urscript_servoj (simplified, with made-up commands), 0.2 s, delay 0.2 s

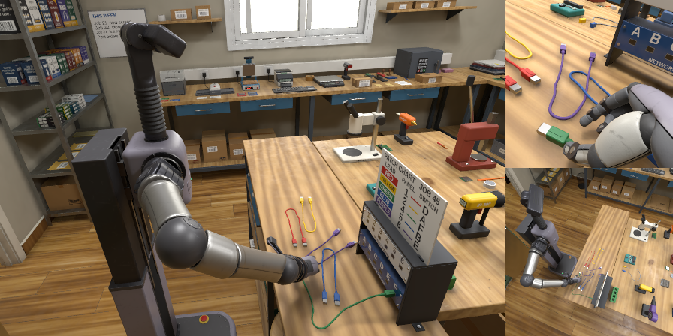R joints 129 73 13 109 -11 -13 -44, 440 -213 34, -10 57 -82, 99 17 0, 13, tips 13 22 104, 13 57 106, 5 37 62, -8 34 55. Torso joints 834. Base. Camera 251 -867 737, 8 88 -47, 99 -11 -4
servoj([2.2513, 1.2763, 0.2317, 1.9104, -0.1905, -0.2292, -0.7593])
rq_move(214)
set_thumb([0.013, 0.022, 0.104])
set_index([0.013, 0.057, 0.106])
set_middle([0.005, 0.037, 0.062])
set_ring([-0.008, 0.034, 0.055])
set_torso([0.834])
set_base([0.000, 0.000, 0.0000])

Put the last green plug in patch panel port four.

servoj([2.1244, 1.2665, 0.3374, 1.9184, -0.1693, -0.1880, -0.7925])
rq_move(215)
